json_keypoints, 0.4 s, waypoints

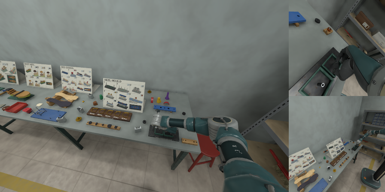R 508 -233 44, 3 -5 -100, 0 -100 5, 0, tips 18 35 106, 19 54 108, 6 44 67, -10 41 59, -22 41 54. Base. Camera 138 -10 755, 75 -5 -66, -7 -100 0
{"arm": {"points": [504.3, -226.5, 163.6, 508.2, -223.0, 43.3, 508.2, -243.0, 44.4], "thumb": [17.6, 35.3, 106.2], "index": [19.3, 53.7, 108.1], "middle": [6.1, 44.3, 66.5], "ring": [-10.4, 41.4, 59.5], "little": [-21.7, 41.1, 53.8]}, "base": [0.0, 0.0, 0.000]}

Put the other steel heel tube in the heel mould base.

{"arm": {"points": [504.1, -227.3, 156.2, 507.8, -223.0, 35.9, 507.8, -243.2, 36.9], "thumb": [18.3, 38.7, 104.7], "index": [19.8, 50.5, 106.3], "middle": [6.1, 44.4, 66.6], "ring": [-10.6, 41.7, 59.3], "little": [-21.3, 41.1, 53.6]}, "base": [-0.1, -0.2, 0.000]}
